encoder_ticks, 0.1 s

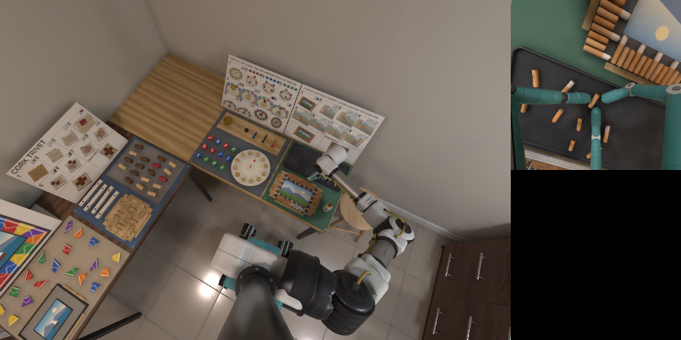R joints 50 33 -79 93 56 -80 -19, 544 -132 -15, 0 0 -100, 20 98 0, 18, tips 0 -15 168, 14 8 167, -13 8 168. Torso joints 486. Camera 29 15 1179, 33 15 -93, 39 -92 0
2621,2419,1146,3103,2689,1135,1836,18,0,-15,168,14,8,167,-13,8,168,486

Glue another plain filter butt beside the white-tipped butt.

2620,2420,1146,3102,2687,1136,1836,18,0,-15,167,14,8,167,-13,8,168,486
